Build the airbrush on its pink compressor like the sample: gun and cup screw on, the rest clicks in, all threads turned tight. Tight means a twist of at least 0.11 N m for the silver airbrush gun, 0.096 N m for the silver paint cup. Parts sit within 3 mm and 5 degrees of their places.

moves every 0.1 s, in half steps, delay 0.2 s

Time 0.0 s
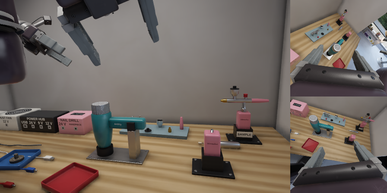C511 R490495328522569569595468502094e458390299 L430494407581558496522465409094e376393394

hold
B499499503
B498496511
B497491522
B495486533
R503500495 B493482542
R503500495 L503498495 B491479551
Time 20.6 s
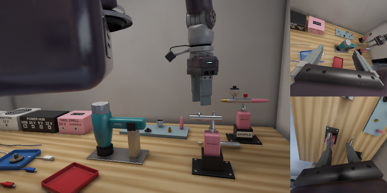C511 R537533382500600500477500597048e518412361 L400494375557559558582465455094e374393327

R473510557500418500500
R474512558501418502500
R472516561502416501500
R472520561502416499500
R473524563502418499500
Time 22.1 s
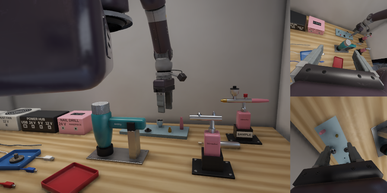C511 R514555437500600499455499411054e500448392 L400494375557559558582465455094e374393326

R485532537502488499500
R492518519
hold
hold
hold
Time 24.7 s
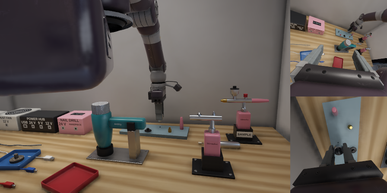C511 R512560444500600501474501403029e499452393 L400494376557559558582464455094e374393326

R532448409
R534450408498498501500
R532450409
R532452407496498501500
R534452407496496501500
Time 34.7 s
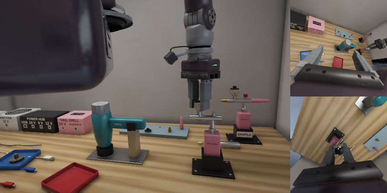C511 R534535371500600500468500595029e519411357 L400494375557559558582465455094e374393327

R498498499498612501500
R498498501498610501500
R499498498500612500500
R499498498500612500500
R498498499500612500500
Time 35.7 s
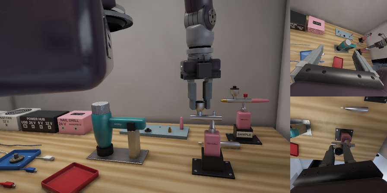C511 R534535371500600500598500480029e519411357 L400494375557559558582465455094e374393327

hold
hold
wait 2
R498498501
hold
hold
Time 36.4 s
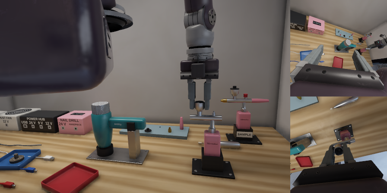C511 R534535371500600500592500462029e519411357 L400494375557559558582465455094e374393327

R498498501501500502510
R498498501500500500509
R498498499
hold
R498498499501494502500
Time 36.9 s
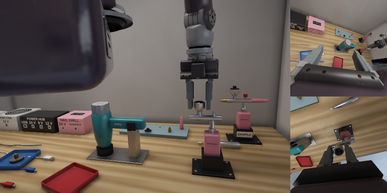C511 R534535372500600500592500462038e519411357 L400494375557559558582465455094e374393327

R498498499501454502500
R499498498500410500500
R499498498500392500500
R498498499500390500500
R498498499502388499500
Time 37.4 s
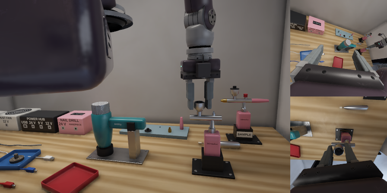C511 R534535371500600500599500516038e519411357 L400494375557559558582465455094e374393327

R498498499502388501500
R498498499500388500500
R498498499500388500500
R498498499500388500500
R499498498500390500500
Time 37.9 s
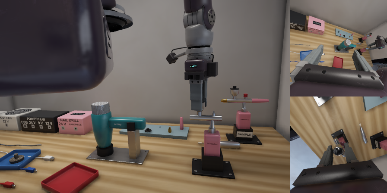C511 R534535372500600500534500594038e518411357 L400494375557559558582465455094e374393327

R499498498500390500500
R497498497500388500500
R497498497500388500500
R499498498500388500500
R499500498500388500500
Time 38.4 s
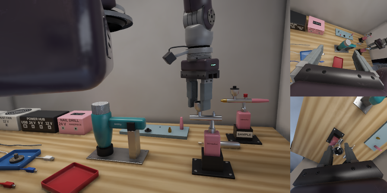C511 R534535371500600500435500576038e518411357 L400494375557559558582465455094e374393327

R499500498500388500500
R499498498500388500500
R499498498500388500500
R499498498500390500500
R499498498500396500500
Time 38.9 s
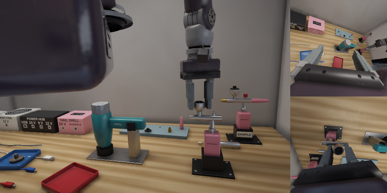C511 R534535371500600500400500491038e519411357 L400494375557559558582465455094e374393327

R499498498500436500500
R498498499500478500462
hold
hold
hold
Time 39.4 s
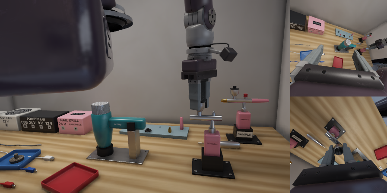C511 R534535371500600500423500436029e519411357 L400494375557559558582465455094e374393327

R499498498500508500500
R498498499500546500500
R498498499500588500500
R498498499500608500500
R498498499500612500500
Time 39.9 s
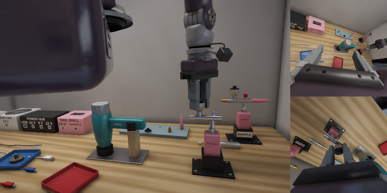C511 R534535371500600500406500466029e519411357 L400494375557559558582465455094e374393327

R498498499500612500500
R498498499500612500500
R498498499500612500500
R498498499500612500500
R498498499500612500500
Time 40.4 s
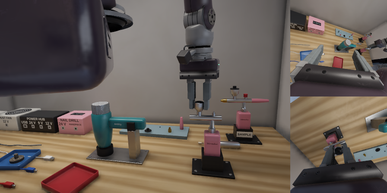C511 R534535371500600500424500565029e519411357 L400494375557559558582465455094e374393327

R498498501500612500500
R498498501498612501500
R498498499500610500500
R498498499500610500500
R498498499500612500500
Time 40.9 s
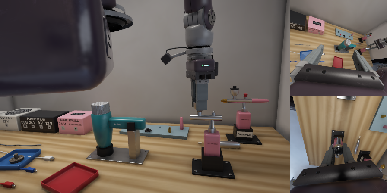C511 R534535371500600500519500598029e518411357 L400494375557559558582465455094e374393327

R498498499500612500500
R498498499500612500500
R498498499500612500500
R498498501500612500500
R498496501500614500500
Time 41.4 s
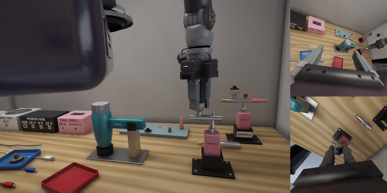C511 R534535371500600500595500532029e518411357 L400494375557559558582465455094e374393327

R499498498500606500500
R497498497500566500500
R497498497500526500500
hold
hold
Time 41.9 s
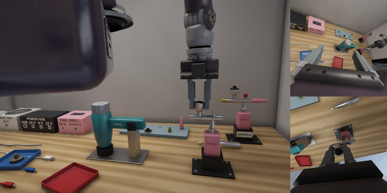C511 R534535372500600500593500463029e518411357 L400494375557559558582465455094e374393327

R498498499500502500515
hold
hold
hold
R500494500
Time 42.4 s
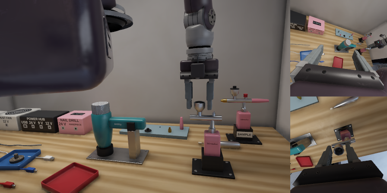C511 R534535371500600500592500461044e518411357 L400494375557558558582465455094e374393327

R499472498
R495452503502498501500
R480462528511484503497
R465486555520468507500
R453516574528458511497
R450538585532454512496
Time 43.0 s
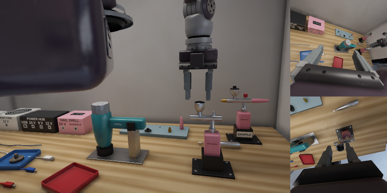C511 R533528374499600503594502466042e515406354 L400494375557558558582465455094e374393327

R450546587534454510500
R448546586534456510500
R447548584533458508500
R449550581534462506500
R450550579536464503500
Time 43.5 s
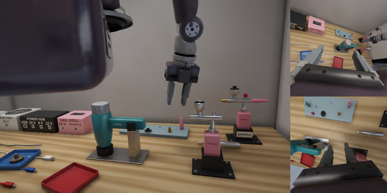C511 R520537396484595526599514508037e510420358 L400494375557559558582465455094e374393327

R450552579535466501500
R450554577533468500500
R451554575533470500500
R457552567527476499500
R463550557520482499500
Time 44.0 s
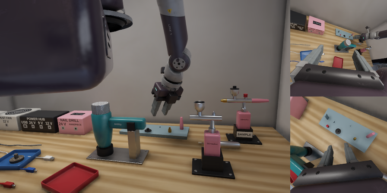C511 R505554421469583547588507547037e506448365 L400494375557559558582465455094e374393327

R470542545513490501500
R477534533506496500500
R488520516
hold
hold
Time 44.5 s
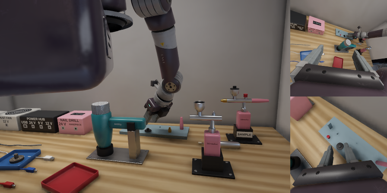C511 R498565435463577552582500558037e503462371 L400494376557559558582465455094e374393327

hold
hold
hold
R495510505500500500495
R491522513500500500491
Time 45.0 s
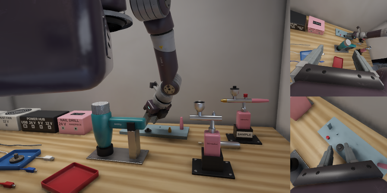C511 R498566435463577553582500557037e503463371 L400494375557559558582465455094e374393327

R489526515
R491522513500502500500
R494516508
R495508503
R498502499
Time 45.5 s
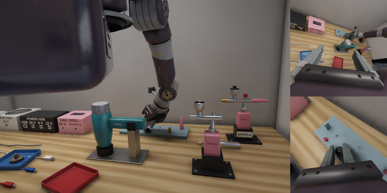C511 R495572438463577552582501557028e502468373 L400494376557559558582465455094e374393327

hold
R499498498
R499498498500500500472
hold
R499498498
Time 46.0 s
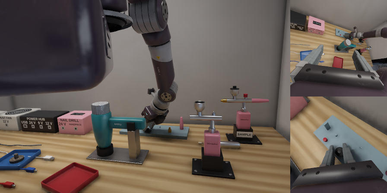C511 R495573439463577553582500557016e502470373 L400494375557559558582465455094e374393327

hold
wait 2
R499470498
R501438496e496448486 Le499500498
R511418480498504501500
R525408462496510501500
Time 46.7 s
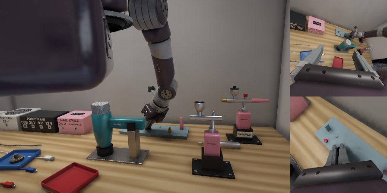C511 R495566438464577553582500557010e501464372 L400494376557559558582465455094e374393326

R539416442493516504500
R552428429491518506500
R557438423491520506500
R557442423491522504500
R556444421491524504500
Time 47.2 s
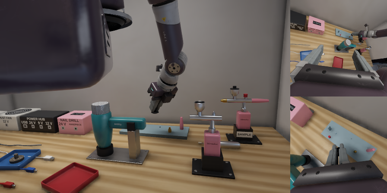C511 R507545423469578554590505543010e505442360 L400494375557558558582465455094e374393327

R557444417493524504500
R555446416497524503500
R552448414498524501500
R551452410500524500500
R549454411501524498500
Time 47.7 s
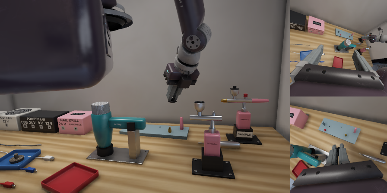C511 R521532404479579557597509523010e507429347 L400494375557558558582465455094e374393327

R549456409504522493500
R544460408506520490500
R531478411506514490500
R516496419504510491500
R503512433
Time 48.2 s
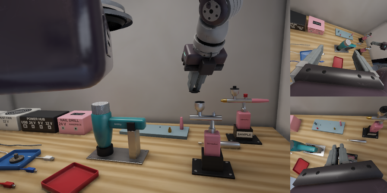C511 R534520376497577564600502503010e504416327 L400494375557558558582465455094e374393326

R493520450
R491516471
hold
R498500499500500500500
hold
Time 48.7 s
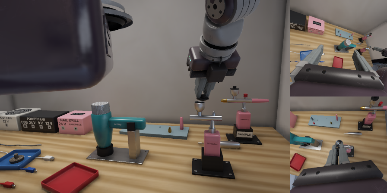C511 R534523365500577564600500500010e505417323 L400494375557558558582465455094e374393326

R499498502e505498503
R500502516e511498512
R502506531e518500520
R501506537499502498500
R501506535
R499508521
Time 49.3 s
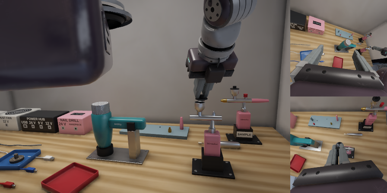C511 R534524370500577564600500500010e508417326 L400494375557558558582465455094e373393327

R499510504
R499508498
R499506498
hold
hold
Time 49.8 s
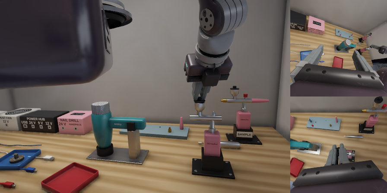C511 R534527374501577564600500499010e508419328 L400494375557558558582465455094e373393327

hold
R499508502
R499514504
R500522506e515514509
R500526508e519516510
Re512516507
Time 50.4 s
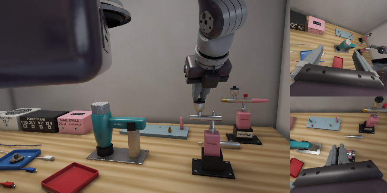C511 R534527374501576565600499499010e510420328 L399494374557558558582464455094e373393328

hold
R500528508
hold
R500524506
R501514504e510502506 Le499500496
R500504500e511490503 Le501500496
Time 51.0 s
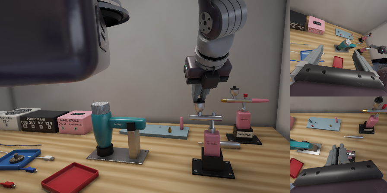C511 R534527374501575566600499499010e510420328 L399494374557558558582464455094e373393328

R499500498
R499500498498500501513
hold
R498500499
hold
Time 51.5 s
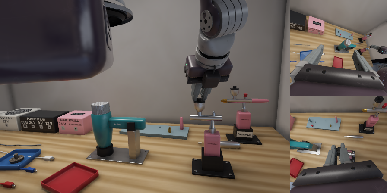C511 R535527374501576565600500499023e512418329 L400494375557558558582465455094e373393327

R499496498
R498480484
R496466476500498500500
R476478502499484504500
R454500539498470507505
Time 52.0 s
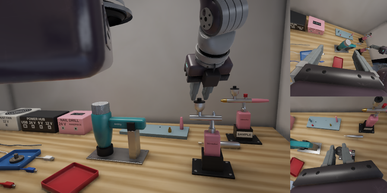C511 R534525371501577564600500499023e510415327 L400494375557559558582465455094e373393327

R442518565497466505500
R439528574497468505510
R435532575497470505500
R434532573499472502500
R432534571498476501500
